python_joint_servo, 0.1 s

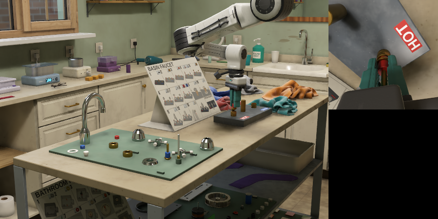R joints 19 69 101 90 -69 -80 26, 495 -430 88, 0 0 -100, -66 75 0, 17. Torso joints 582. Base. Camera 234 1588 529, 27 -94 -23, -96 -28 0
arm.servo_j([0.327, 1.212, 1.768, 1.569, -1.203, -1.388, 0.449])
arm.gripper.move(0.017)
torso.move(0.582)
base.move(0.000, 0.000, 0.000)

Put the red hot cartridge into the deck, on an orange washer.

arm.servo_j([0.324, 1.208, 1.774, 1.562, -1.198, -1.386, 0.456])
arm.gripper.move(0.009)
